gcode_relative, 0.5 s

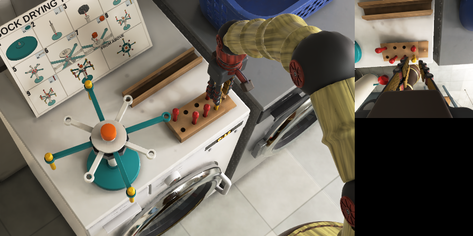R 537 -315 138, 0 1 -100, -26 -96 -1, 28. Base. Camera 253 343 1496, 22 -35 -91, -78 -62 5

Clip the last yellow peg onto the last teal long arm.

G91 G1 X-1.2 Y-0.4 Z-3.0
